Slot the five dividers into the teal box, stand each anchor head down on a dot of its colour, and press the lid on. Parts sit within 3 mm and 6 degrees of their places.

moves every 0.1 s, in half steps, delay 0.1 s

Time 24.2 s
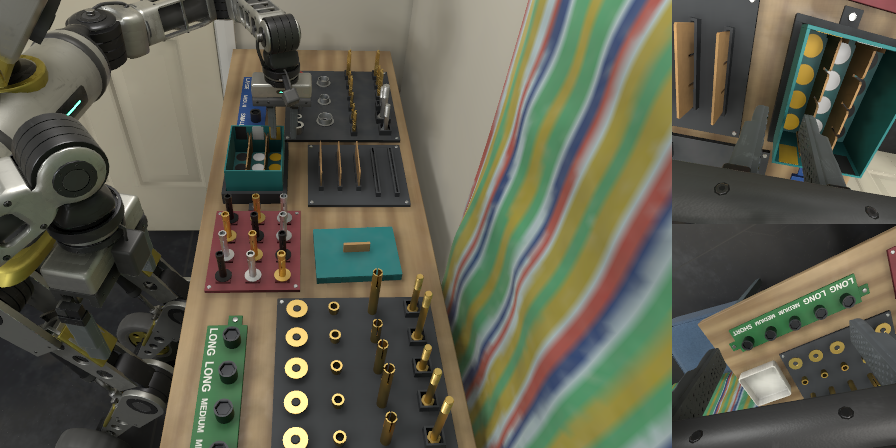C547 R446632335500600500516500599110e392608297 L485670470500600499400500496028e448628530

L590516509
L564526506
L530534502
L510530501
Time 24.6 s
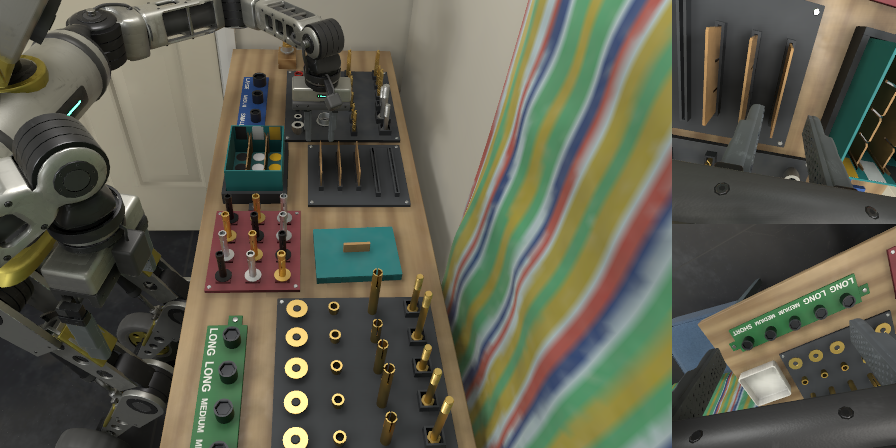C547 R446632335500600500516500599110e392608297 L499675471499600500400499496035e453630525

L502516500
L500506500
hold
hold
hold
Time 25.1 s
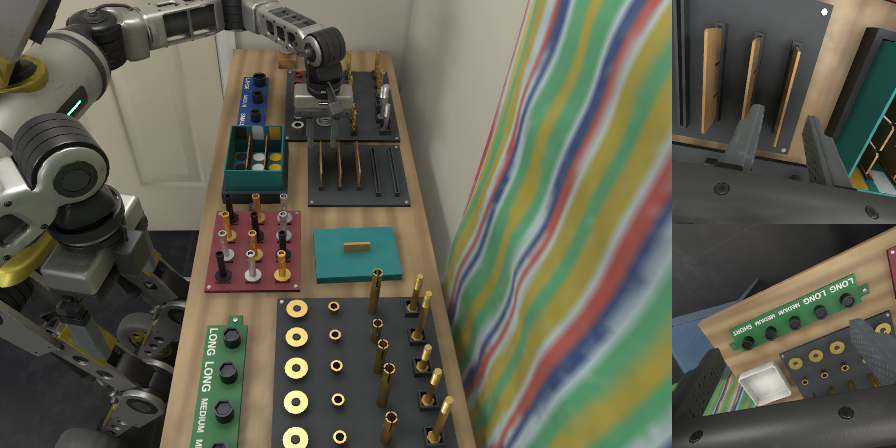C547 R446632335500600500516500599110e392608297 L499677471500600500400500496035e453631525

hold
L498520500498500500495
L498538500498502500494
L498542500
L498536500
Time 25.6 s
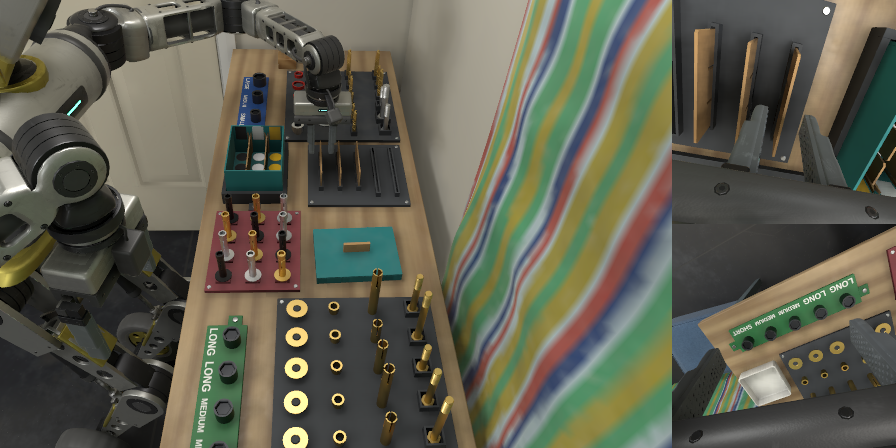C547 R446632335500600500516500599110e392608297 L499684471500600499400500497029e452633526

L500532500
L500530500
L500518500
hold
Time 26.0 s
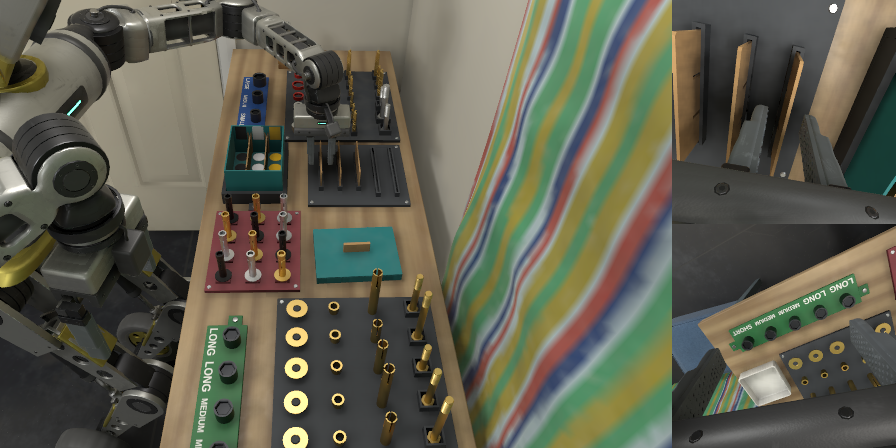C547 R446632335500600500516500599110e392608297 L499690471500600499400500497029e452635526

hold
L500500498500500498471
hold
hold
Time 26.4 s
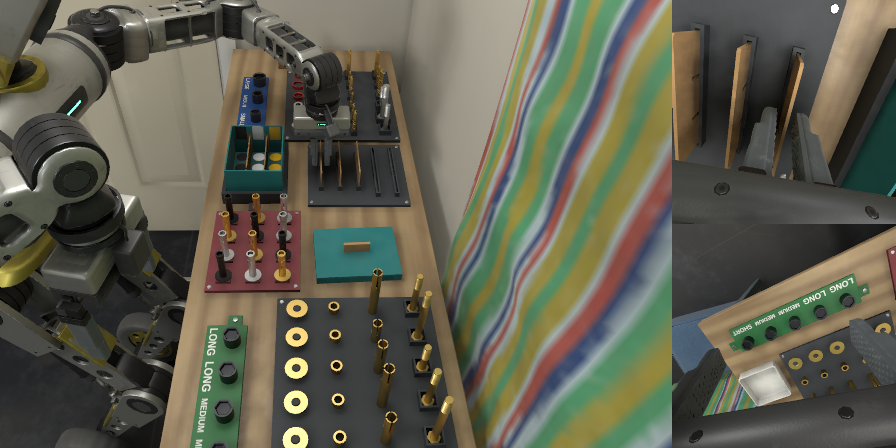C547 R446632335500600500516500599110e392608297 L499689471501600500400501497001e451635526

hold
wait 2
L500476502
L498452502500502502500
L490434500500512500500
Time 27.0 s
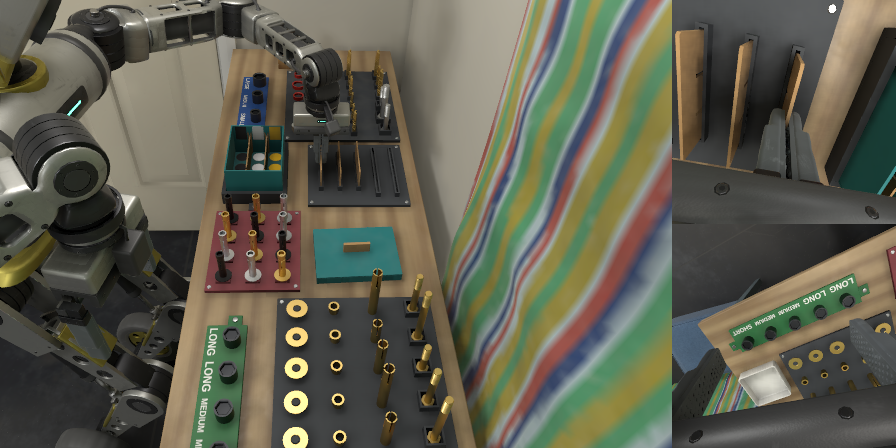C547 R446632335500600500516500599110e392608297 L499684471500600499400500497001e452634526

L481432503500524500500
L475446506500534500500
L473464506500538500500e490478513
L471476506500538500500
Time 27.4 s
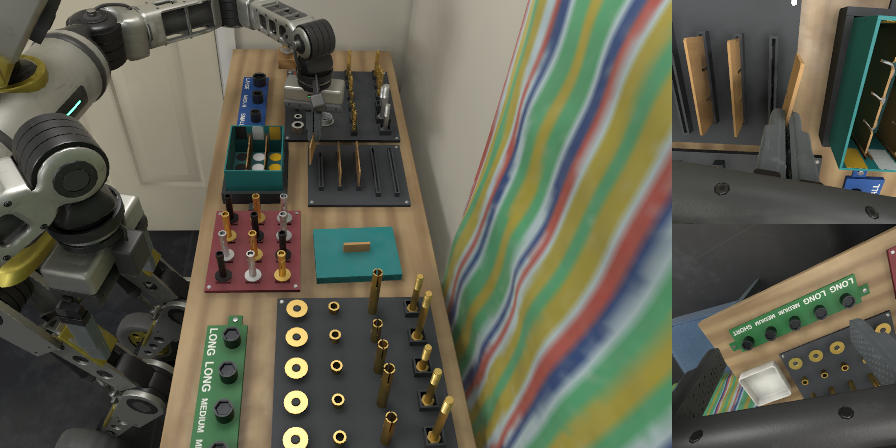C547 R446632335500600500516500599110e392608297 L494673472501600499402501520001e449629529

L471482504500538500500
L471488506502536500500
L471490506502536502500
L471490506500538502500
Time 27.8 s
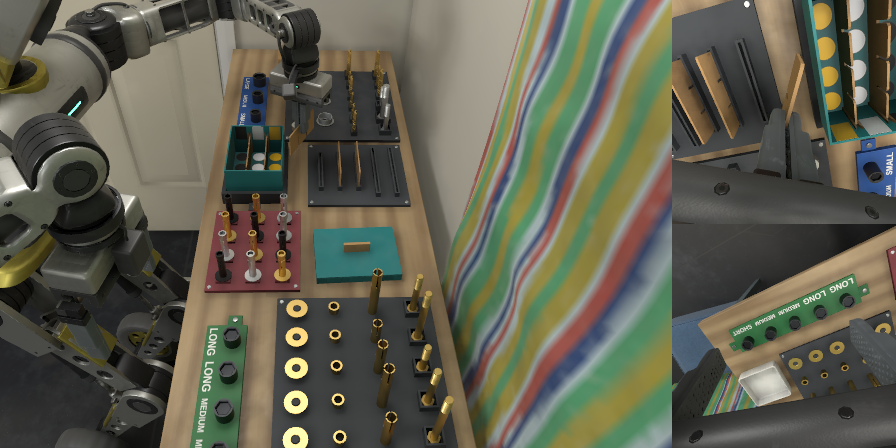C547 R446632335500600500516500599110e392608298 L487669473500600500412500547001e447627532

L471490504500538500500
L471490506500538500500
L471490506500538500500
L471492506500536500500
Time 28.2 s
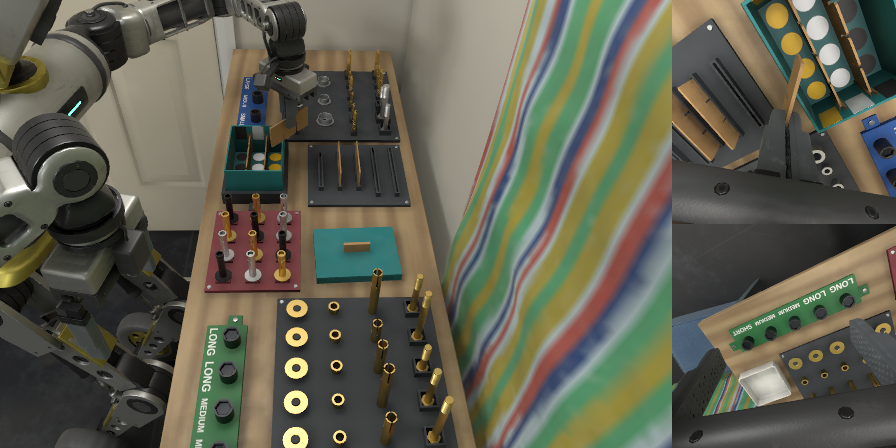C547 R446632335500600500516500599110e392608298 L480667474501600500430501571001e443627535

L471492506500536500500
L471490506500538502500
L471490504500538502500
L473490504500538500500
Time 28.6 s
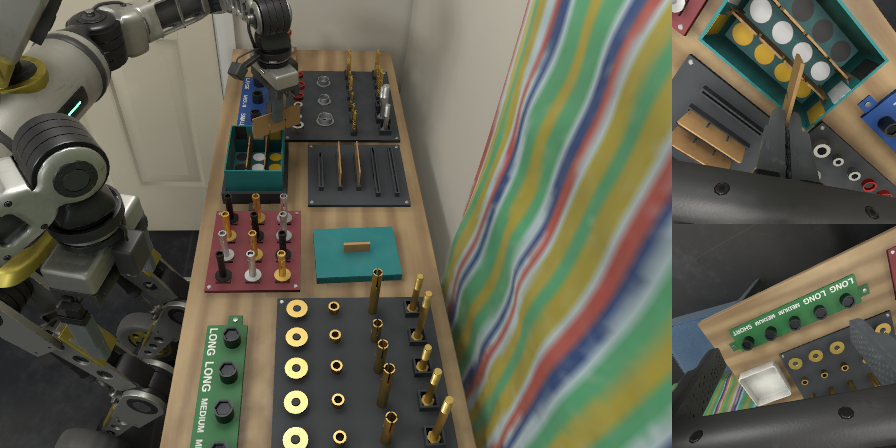C547 R446632335500600500516500599110e392608298 L474665476500600500453501588001e440627537

L471490506500538500500
L471490506500536500500
L471494506500536500500
L473502506500536500500
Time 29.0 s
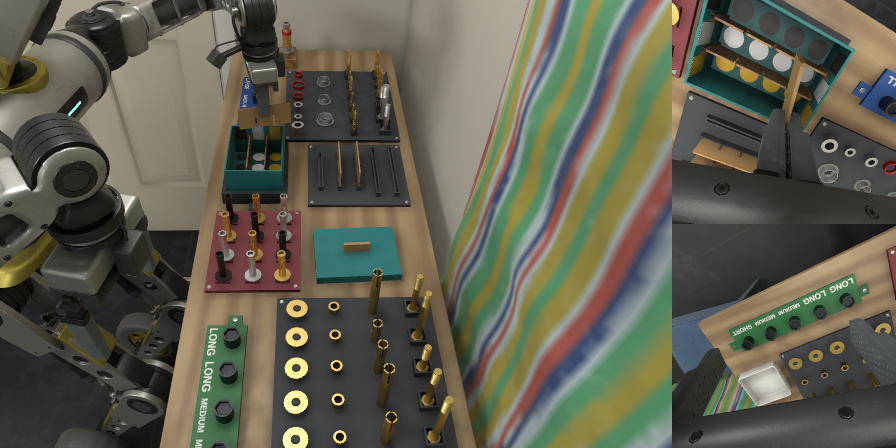C547 R446632335500600500516500599110e392608298 L468663477501600500480501598001e436626540

L477512505500530500500
L486524502500520502500
L494530501
L498522502500502500500
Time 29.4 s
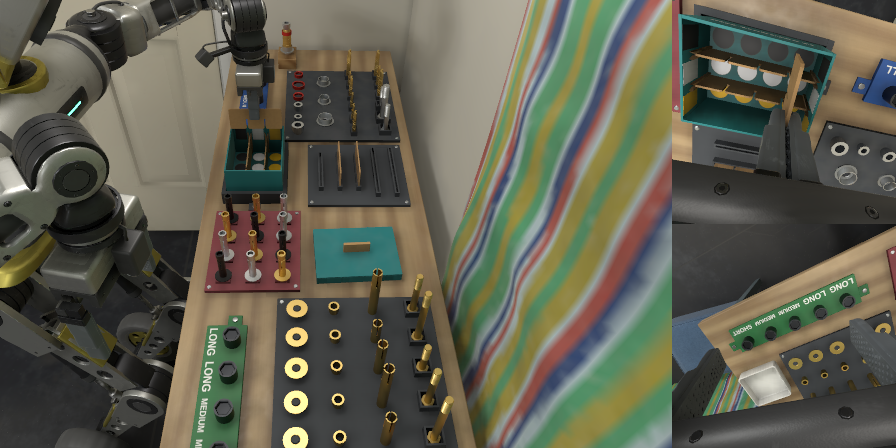C547 R446632335500600500516500599110e392608298 L464668478500600500496500600001e434628541

hold
hold
hold
L500506498
L500512498502498500500
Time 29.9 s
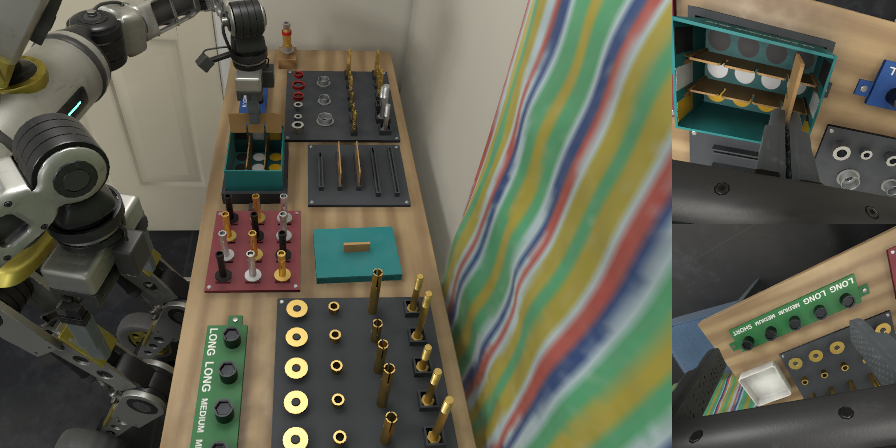C547 R446632335500600500516500599110e392608298 L464669478501600500496500600001e433628542

L500516500
L500520500500500500500
L500528500
L500534500e495500503
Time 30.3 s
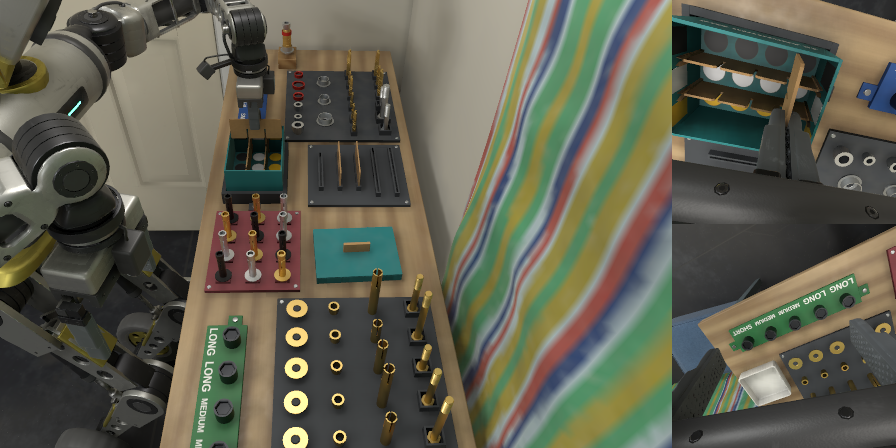C547 R446632335500600500516500599110e392608298 L464674477500600500496500600001e433629542

L500540500
L500540500
L500534502
L500528502
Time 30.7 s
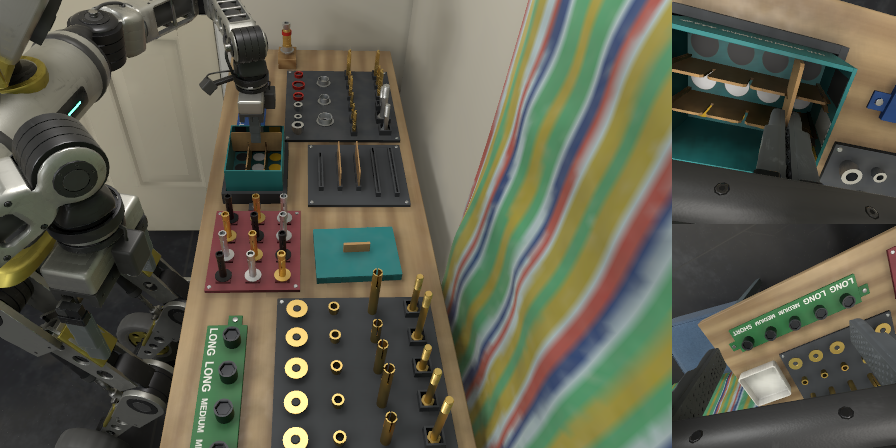C547 R446632335500600500516500599110e392608298 L464682478500600500496500600001e432631542

L500524500
L500524500
L500524500
L500520500
